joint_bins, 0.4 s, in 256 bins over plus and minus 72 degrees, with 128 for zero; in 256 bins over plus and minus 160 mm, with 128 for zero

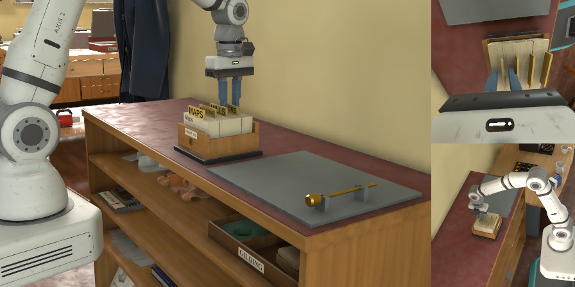R joints 3 18 104 0 58 96, 554 -29 116, 1 0 -100, -99 16 -1, 23. Torso joints 418. Base. Camera -255 -933 354, 62 74 -27, 76 -65 0

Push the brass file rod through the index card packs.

128 125 123 128 136 128 54 128 128 128 128
